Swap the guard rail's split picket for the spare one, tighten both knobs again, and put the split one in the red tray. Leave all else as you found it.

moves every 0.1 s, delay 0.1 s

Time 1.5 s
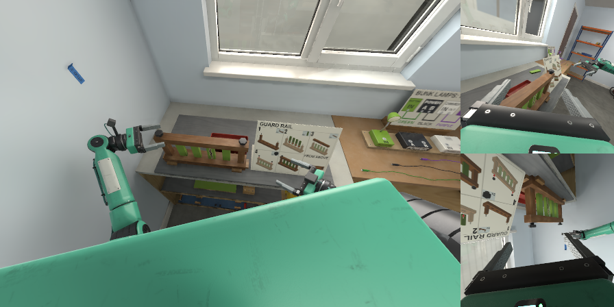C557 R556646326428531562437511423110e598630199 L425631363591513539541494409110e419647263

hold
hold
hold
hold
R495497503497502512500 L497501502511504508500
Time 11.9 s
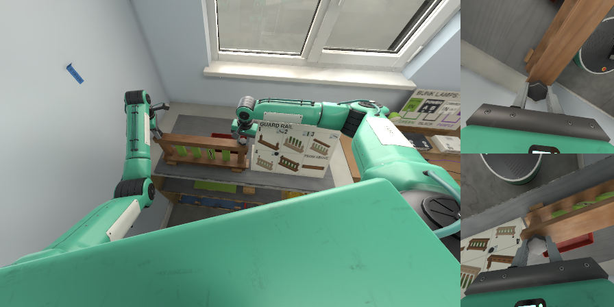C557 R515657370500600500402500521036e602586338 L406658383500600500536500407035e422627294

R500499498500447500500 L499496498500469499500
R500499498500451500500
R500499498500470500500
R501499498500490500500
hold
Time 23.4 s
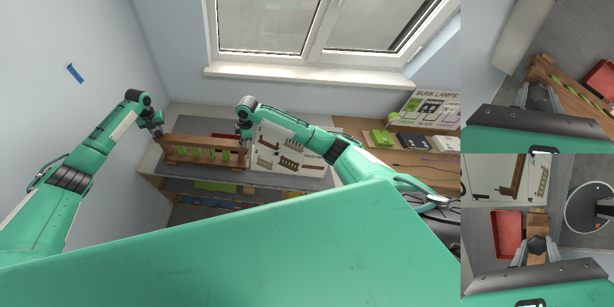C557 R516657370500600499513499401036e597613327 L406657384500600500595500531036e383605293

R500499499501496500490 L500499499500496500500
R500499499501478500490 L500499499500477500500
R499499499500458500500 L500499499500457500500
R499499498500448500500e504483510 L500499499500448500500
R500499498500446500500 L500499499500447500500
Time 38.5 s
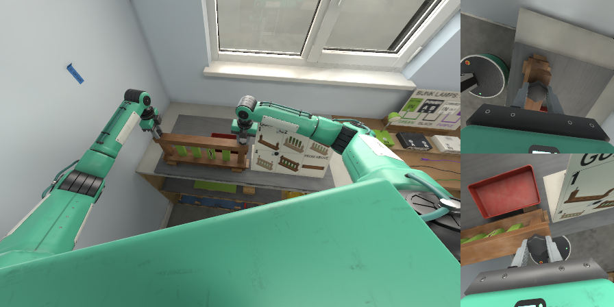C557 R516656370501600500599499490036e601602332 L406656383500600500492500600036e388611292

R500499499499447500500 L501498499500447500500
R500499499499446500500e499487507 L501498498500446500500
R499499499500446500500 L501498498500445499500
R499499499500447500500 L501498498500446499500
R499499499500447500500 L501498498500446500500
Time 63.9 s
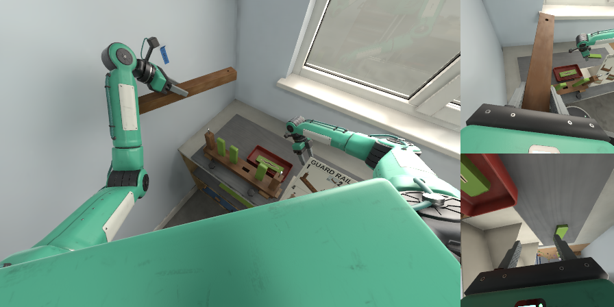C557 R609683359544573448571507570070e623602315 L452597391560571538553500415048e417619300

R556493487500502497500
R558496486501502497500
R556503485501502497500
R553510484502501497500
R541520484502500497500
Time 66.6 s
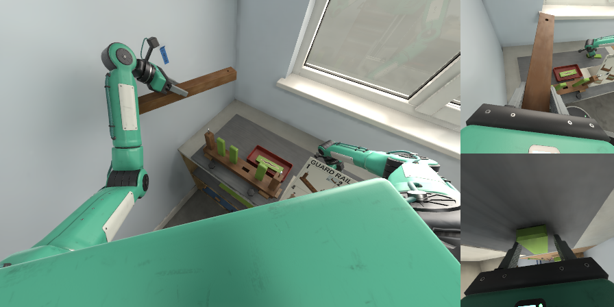C557 R656708342548571447574500567069e631605303 L452597391560571538553500415048e417619300

R500498498501500500460
R499499499500500500490
R499499499500500500490
R499499499500500500490
hold
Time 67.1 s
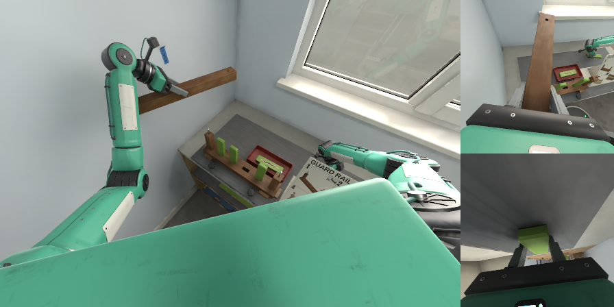C557 R656708342548570448574500567044e631605302 L452596391560571538553500415048e417619300

hold
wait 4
R499492499
R499484499
R498475499
R493469500501501499500
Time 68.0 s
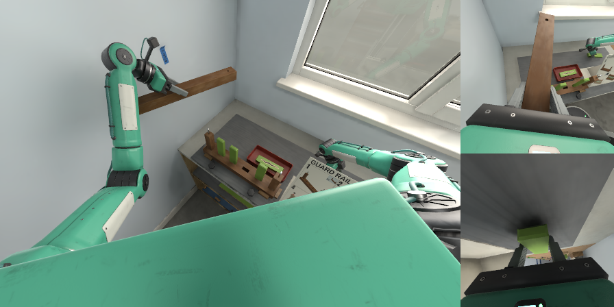C557 R655704342548571448574500567044e633602301 L452597391560571538553500415048e417619300

R480463503504503498500
R467461506507504498500
R456466509510503498500
R448472512513503499500e504488503
R445478513514503500500
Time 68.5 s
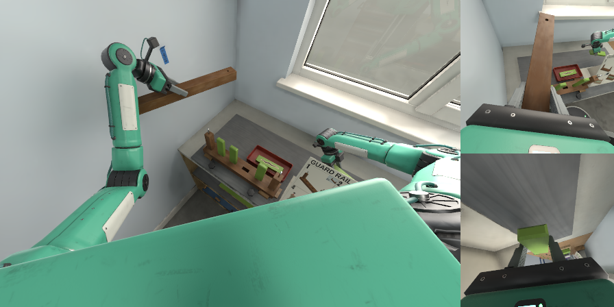C557 R639686346548576456576489563044e641592298 L452596391560571538553500415048e417619300

R444481513515504500500
R443483513516504500500
R442483513516504501500
R442483512516504502500
R443482512517504502500
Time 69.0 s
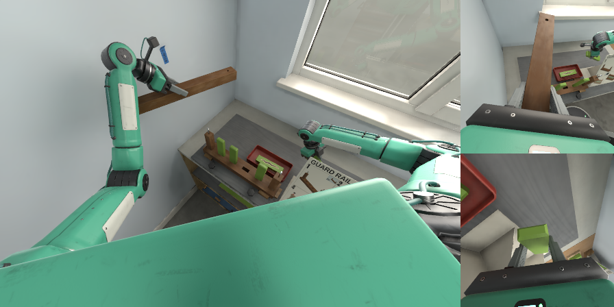C557 R609677353545586476581472552044e640591301 L452596391560571538553500415048e417619300

R444480512517505502500
R443479511517505503500
R443478509517505504500
R443478508517505504500e481512517
R443479507517505504500
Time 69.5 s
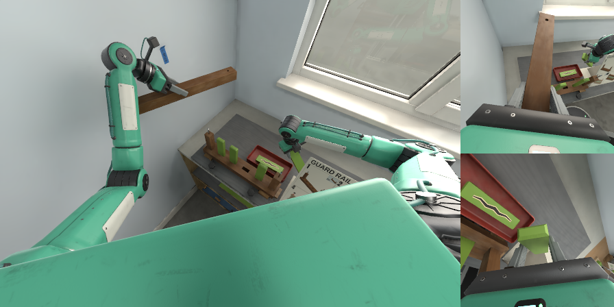C557 R578666360539592502587463534044e634597306 L452596391560571538553500415048e417619300

R443480506517505505500
R441482504517504506500
R440484501517504506500
R440489498516505507500
R440493496515505507500
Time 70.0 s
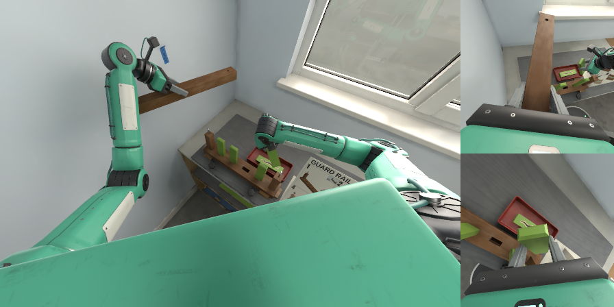C557 R546657363530591528593465514044e619607315 L452596391560571538553500415048e417619300

R439499494515504508500e457524512
R440504492515504508500e457523509
R441508489514504508500e456524504
R442511487513503508500e456525500
R443514487513503509500e456524497
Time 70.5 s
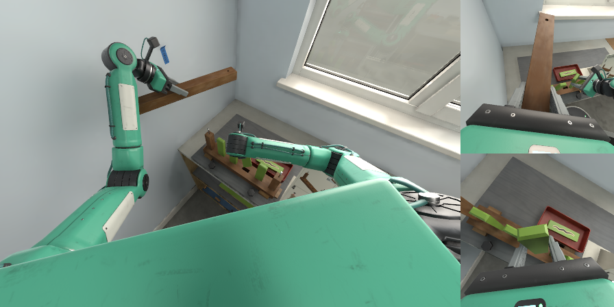C557 R514659359521584550597477497044e597620320 L452597391560571538553500415048e418619300

R443516486513503509500e455522495
R444515487512503508500e455519493
R446514487511502508500e455517492
R450510489509501507500e459513493
R459504492507501506500e465508495
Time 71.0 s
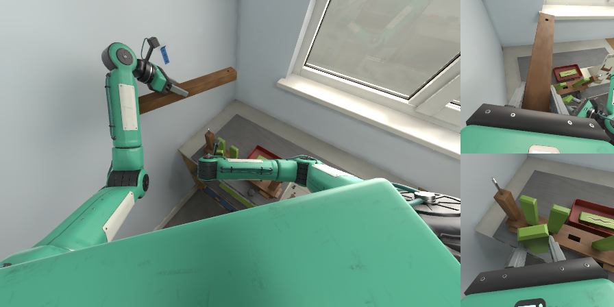C557 R484667353512574567599494489044e572632317 L452597391560571538553500415048e418619300

R477501496
R493500498
hold
hold
hold
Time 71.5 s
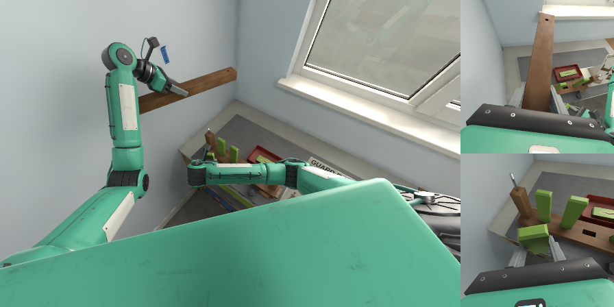C557 R475668352509571570599499488044e562634316 L452597391560571538553500415048e418619300

hold
R501499499
hold
hold
R501499499
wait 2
B498500497
B494501487
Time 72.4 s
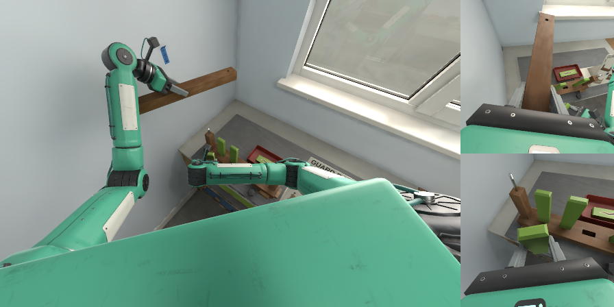C557 R475668352509571570599499488044e563634316 L452597391560571538553500415048e418619300

B487502472
B480504458
R502498497 B474505446
B470506437
B468506431
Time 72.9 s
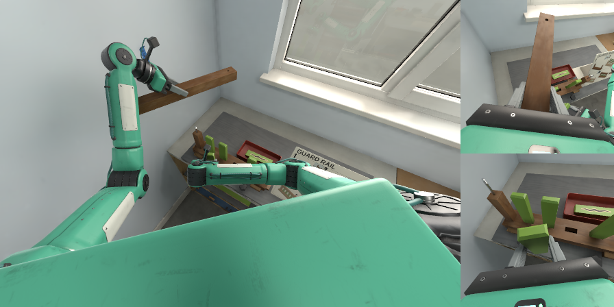C557 R475668351510571570599499488044e563634315 L453597390560571538553500415048e418619299

B467507428
B467507428
B468507432
B471506438
L499498498 B475505447
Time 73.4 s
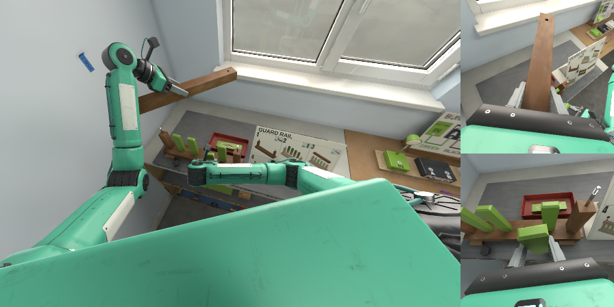C557 R475668352509571570599499488044e562634316 L452597391560571538553500415048e417619300

B481503460
B488502473
B495501488
hold
hold
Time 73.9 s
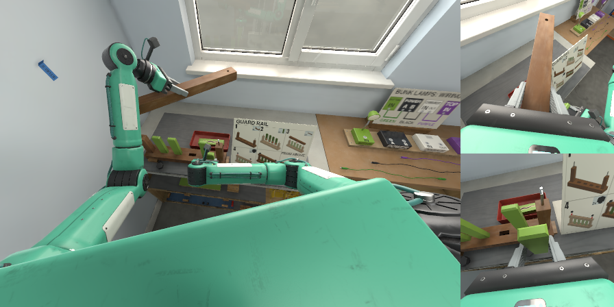C557 R475668352509571570599499488044e562634317 L452596392560571538553500415048e417619301

hold
hold
hold
hold
hold
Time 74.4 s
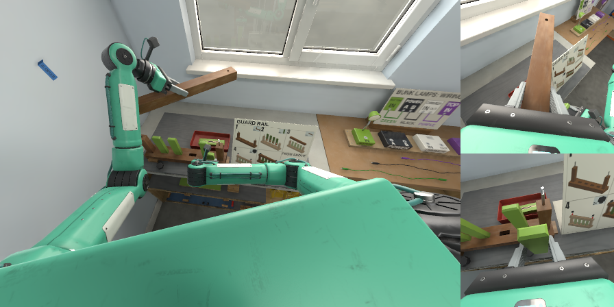C557 R475668352509571570599499488044e563634316 L452596391560571538553500415048e418619300

R489499509499499501500
R477497518498498503500
R468495524498497504500
R463495526498497503500e471489511
R459495523499498502500e463487510
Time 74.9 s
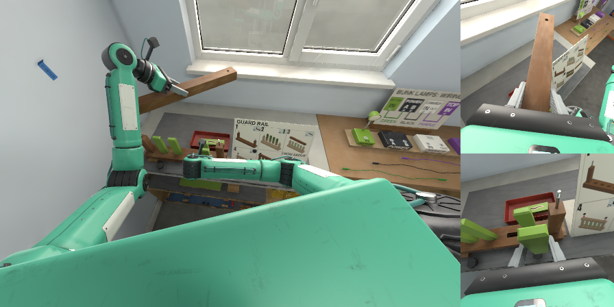C557 R467667359505573568600502490044e556633317 L452597391560571538553500415048e418619300

R457497518e458488505
R461497522501501499500e457486504
R468497529502502498500e458483505
R477499531503503498500e464483504
R487501526503502498500
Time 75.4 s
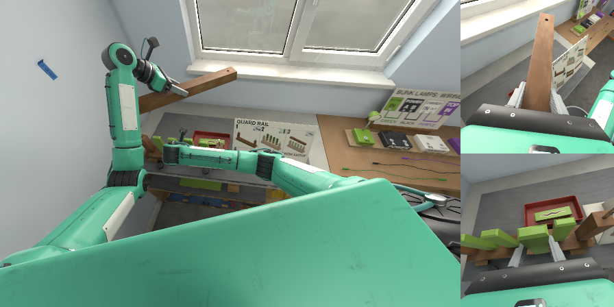C557 R446666373506573568599501490044e534625321 L453596391560571538553500415048e418619300

R495500515502501498500
R500499504
hold
hold
hold
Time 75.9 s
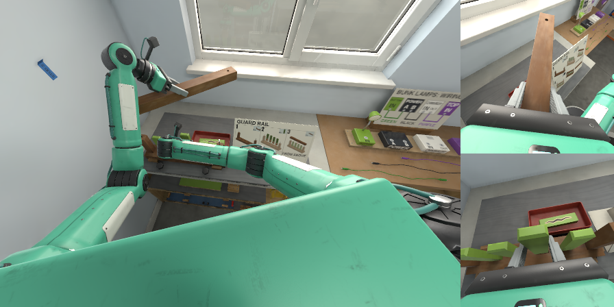C557 R442667380510571570599499488044e527621321 L452596391560571538553500415048e418619300

hold
R502499499
hold
R502499499
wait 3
R502503500501500501500
R503508500
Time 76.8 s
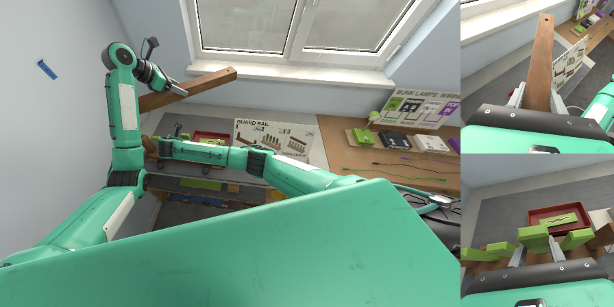C557 R442667380510571570599499488044e528621321 L452596391560571538553500415048e418619300

R503511500
R501510499
R501510499
R501510499
R501510499
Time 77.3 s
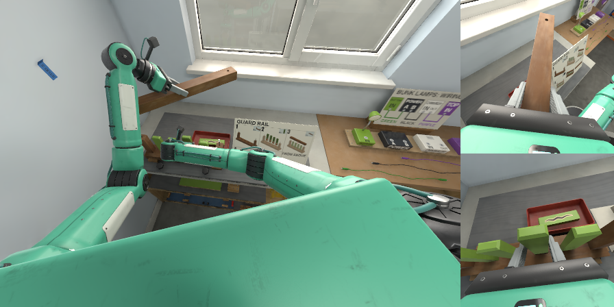C557 R443672381509570571599499488044e528623320 L452596391560571538553500415048e418619300

R501510499
R501510499
R501509499
R501505499
R501501499
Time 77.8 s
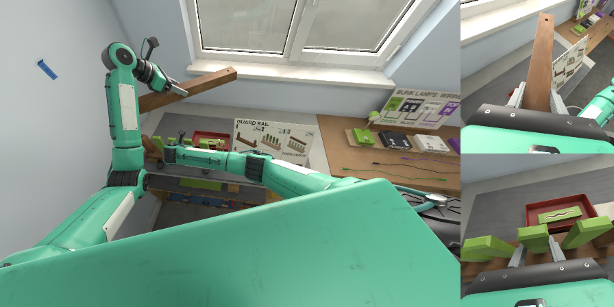C557 R443679381509570571599499488044e526625318 L452596391560571538553500415048e418619300

hold
hold
R501498499500500500527
hold
hold
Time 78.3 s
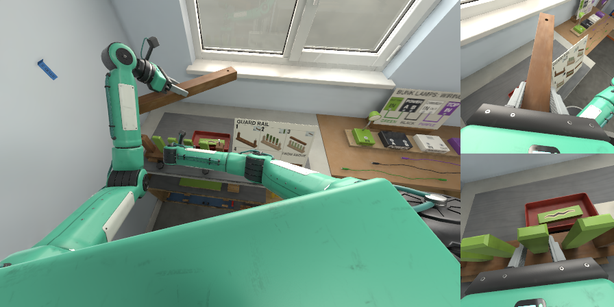C557 R443680381509570571599499488051e526625317 L452596391560571538553500415048e418619300

hold
R501498498
R501493493
R500486486e504498503 L500500498500500501500
R499479479499497500500 L494512496499503504500
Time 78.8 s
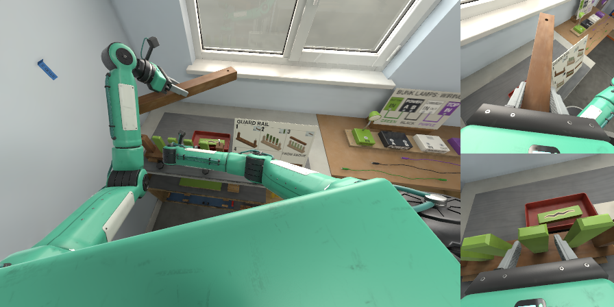C557 R442679380509570571599499488071e527625317 L452596391560571538553500415048e418619300

R499474475498493500500 L487525495499507508500
R505471473497489499500 L479535496498510510500
R513467473496485499500 L475540497497513510500
R525468478495482499500e545497516 L477543496497516507500
R535469483495480499500e555493519 L482544493498518504500
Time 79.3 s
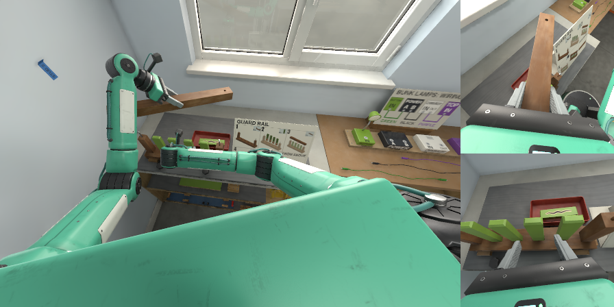C557 R444665367498573568600498504071e538626321 L444612390555580526539503408048e412619298

R540470485495478499500e561490517 L485544489498520500500e482499493
R543468485496476499500e564486515 L485543486498520496500e479497493
R540467484498477500500e561482512 L486537485499518492500e486498495
R537466481498479500500 L488533486500517490500e494499498
R532468480499482500500 L493528490500513491500
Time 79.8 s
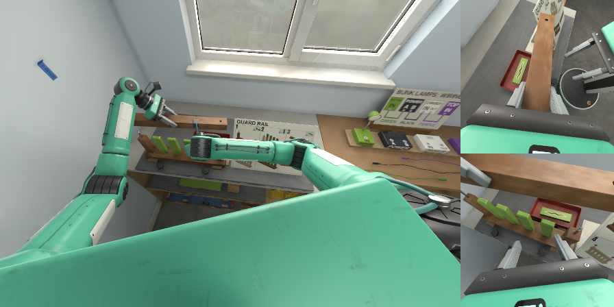C557 R464648358474578557590499543071e570620329 L434636384563578501503500400048e402620293

R525472482499486501500 L499521495500508494500
R514484489499492501500 L501514498500504497500
R505494496 L501509499
L500505499
hold
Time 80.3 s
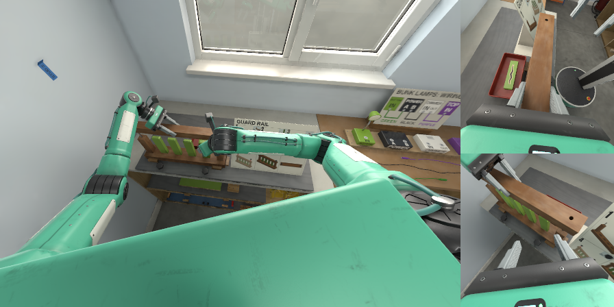C557 R474637351462579548579501561071e586614331 L432648382570570491488500401048e402620294

hold
R501499499 L500497498
hold
L500500499
L501503499
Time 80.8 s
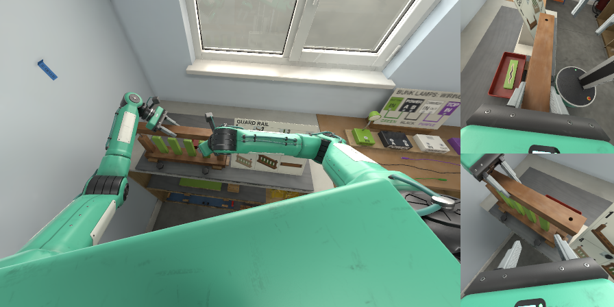C557 R474637352462579548579501561071e586614331 L433648382570571492488500401048e403620293

L501505499
L500506499
L500506498
L501506498
hold
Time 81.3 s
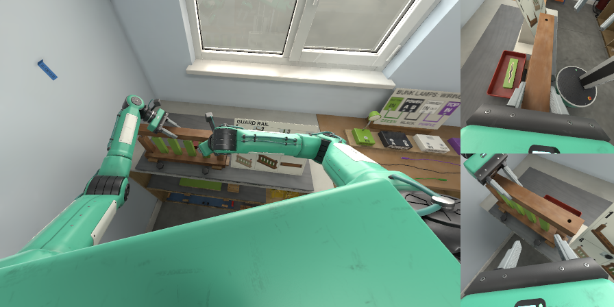C557 R475637352462579548579501561071e586614331 L433652382570571492488500401048e403620293

L500499499
hold
hold
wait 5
L500504499
L500511499
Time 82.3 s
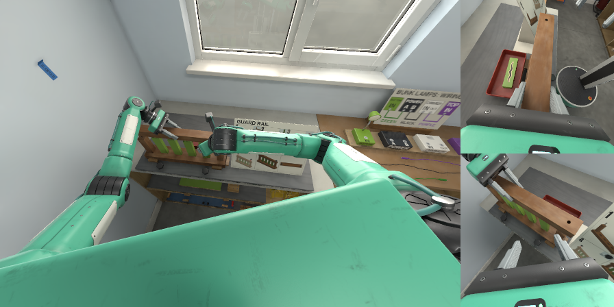C557 R475637352462579548579501561071e586614331 L433654382570571492488500401048e403621293

L500513498
L501512498
L501509499
L501508499
L500507499
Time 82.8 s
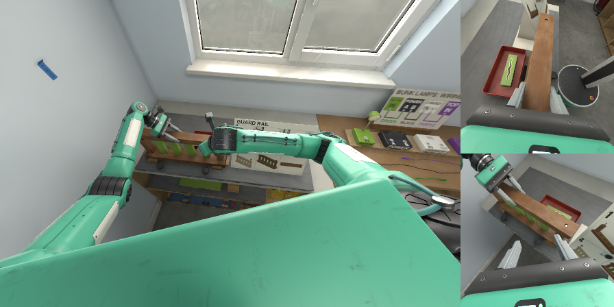C557 R475637352462579548579501561071e586614331 L433661382570571492488500401048e405621293

L500507498
L500503498
hold
hold
R498514501498506498500 L501500498500500500522
R496531503495513496496 L501499498
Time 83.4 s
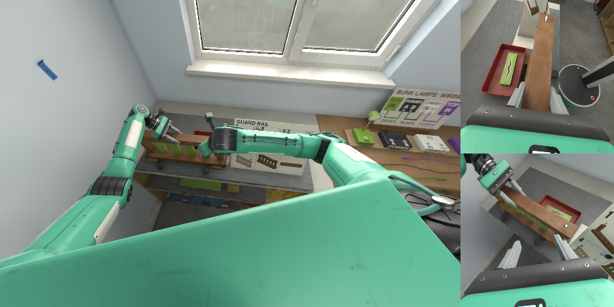C557 R474637352462579548579501561071e586614331 L432664382570571492488500401048e405621293

R494544502491518495500e472519492 L500491499
R493549501489521495494e469520490 L499481499
R491550498487523496500e465522487 L498472497504504500500
R488549495485523496497 L494469494509509500500
R485547496484521497500 L478481484518517505500
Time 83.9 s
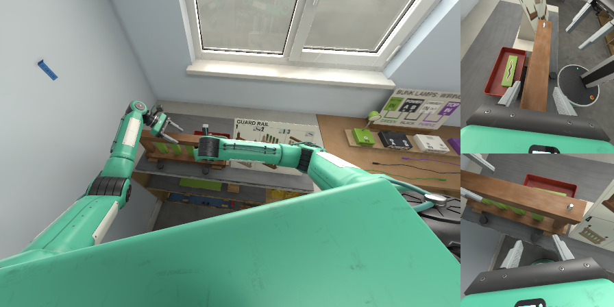C557 R471661353485589542595502531064e571624325 L432657382570571492486503401070e404621293

R484547499483520498500 L462497474525524510496
R487546504482518499500 L456508467528530513500
R491546507481516500500 L456514466528534515496
R497541505484512500500e477502494 L460524472524536517500
R500534502487507500500e483500497 L463534481521537518497
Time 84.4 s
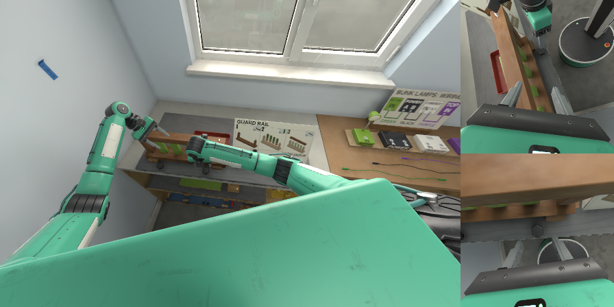C557 R464687354500599513600501494061e553632318 L414656369552585498440535428063e388625278

R501519500492503501500 L468543490518539519500
L472550495514539520500
L477552498510536519500
R502499500501500500500 L482552499506529518500
L489546500502516515500
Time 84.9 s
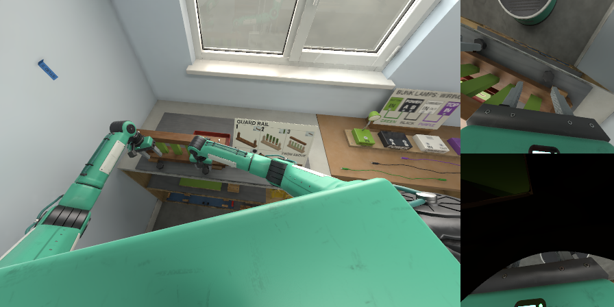C557 R464697355500600500599500488061e549633317 L396680363518598500402518497060e379624270

L494538500500506512500
L498521500
L501505499501500502500
L501498499
hold
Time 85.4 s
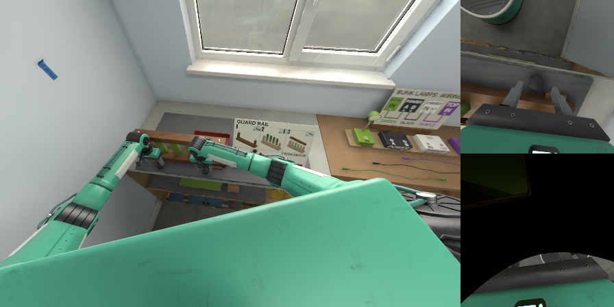C557 R464697355500600500599500487061e549633316 L392697363501600500401501513060e383625271

hold
hold
L502499500
L502499501
hold
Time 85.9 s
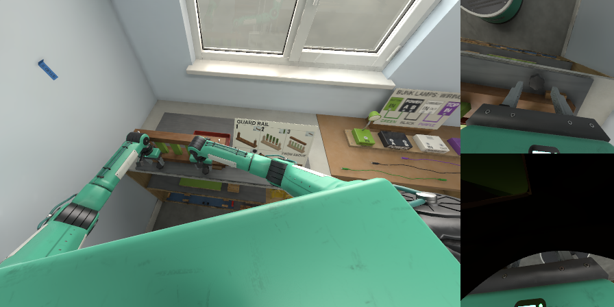C557 R464697355500600501599500487061e549633317 L392697363501600501401501512060e383626271

hold
hold
R501509500500499500500 L502509499
R501519500500497500500 L502519500499500501500
R501521500 L502520500
R501517500 L502516501
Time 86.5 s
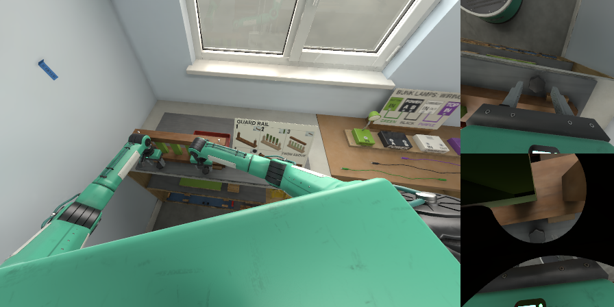C557 R464701355500600500599500490061e548633316 L393701364500600500401500512060e385626273

R502515499 L502514499
R502513499 L502512499
R501507499 L501507499
hold
R501499500
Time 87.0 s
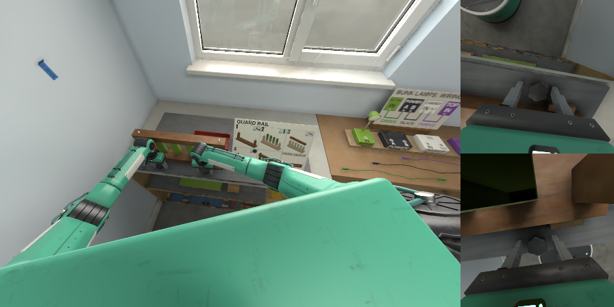C557 R464709355500600500600500490061e545634314 L393709364500600500401500512060e389628275

R502499500500500500460 L501498499500500500460
R501499499500500500460 L501499499500500500460
R501499499500500500460 L501499499500500500460
R501499499500500500490 L501499499500500500490
R501499499500500500490 L501499499500500500490
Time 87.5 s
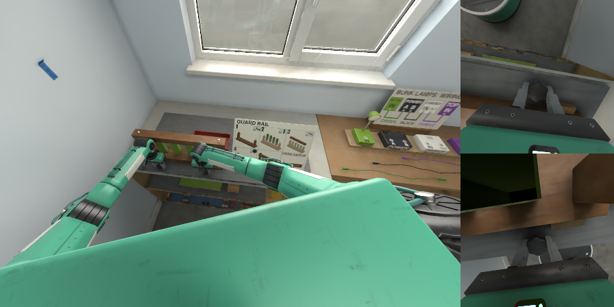C557 R464709355500600500600500490036e545634314 L393709364500600500401500512036e389628275

R501499499500500500490 L501499499501500500490
hold
L501499499500500500500
hold
hold
hold
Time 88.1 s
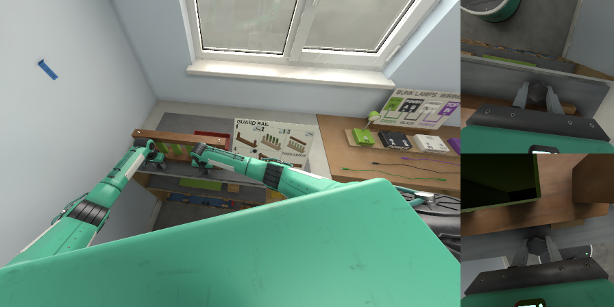C557 R464709355501600500600499490036e545634314 L393709364500600500401500512035e389628274

R501492500 L501493499
R502485499500498500500 L501486499
R505481494500492500500 L500479499502500499500e490494497
R509479487500483499500 L501474499504498496500e486495492
R515478479500470498500e523494511 L502465497506490492500
